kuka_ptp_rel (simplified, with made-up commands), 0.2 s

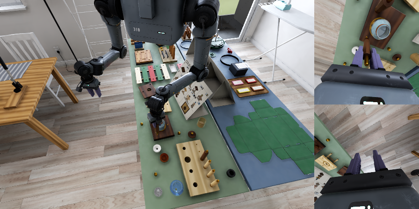R joints -20 11 2 128 33 -111 138, 299 -328 281, 0 0 -100, 21 -98 0, 38. L joints -9 8 -33 105 26 -94 54, 328 106 175, 0 0 -100, -71 70 0, 24. Torso joints 786. Base. Camera 767 295 974, -58 -24 -78, -34 94 -3

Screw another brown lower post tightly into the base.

L: PTP_REL {A1 -0.09, A2 -0.53, A3 0.07, A4 -1.58, A5 -0.11, A6 1.41, A7 -0.07}
L: GRIP(0.0)
